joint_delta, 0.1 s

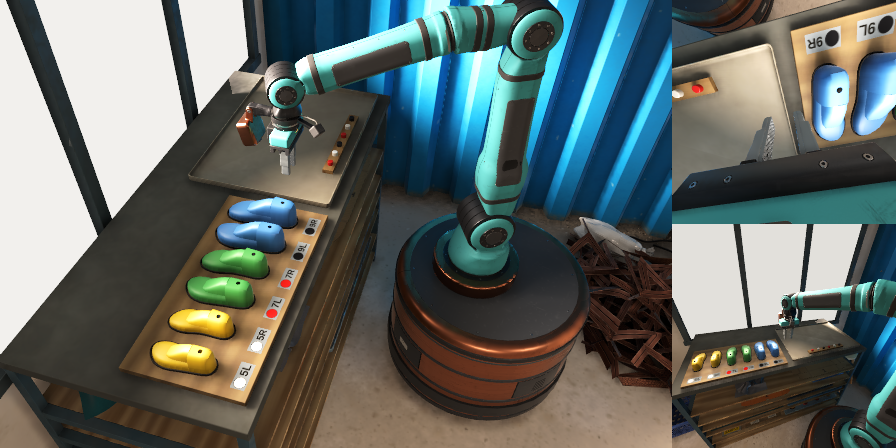R joints -28 -3 109 0 73 24, 553 265 121, 0 0 -100, -7 100 0, 28. Camera 61 1299 1025, 24 -68 -70, -94 -34 1

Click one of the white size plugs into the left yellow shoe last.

R567458562497483433500
